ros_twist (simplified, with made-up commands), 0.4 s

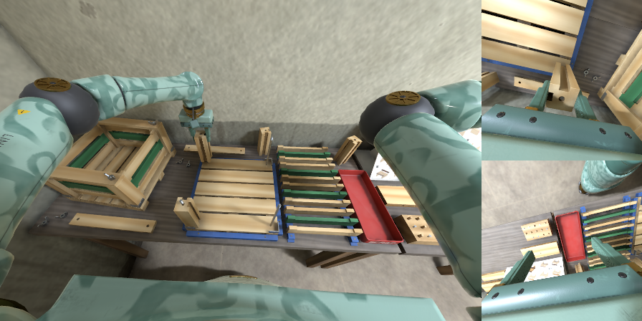R 315 -514 1147, 0 0 -100, 0 100 0, 110. L 595 186 992, 0 1 -100, -1 100 1, 44. Base. Camera 122 4 1435, 64 3 -77, 5 -100 0

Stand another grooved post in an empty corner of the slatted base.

right_twist: {linear: {x: 0.000, y: 0.000, z: 0.000}, angular: {x: 0.00, y: 0.00, z: 0.00}}
right_gripper: {position: 0.110}
left_twist: {linear: {x: 0.000, y: 0.000, z: -0.064}, angular: {x: 0.00, y: 0.00, z: 0.00}}
left_gripper: {position: 0.034}
cmd_vel: {linear: {x: 0.000, y: 0.000}, angular: {z: 0.000}}
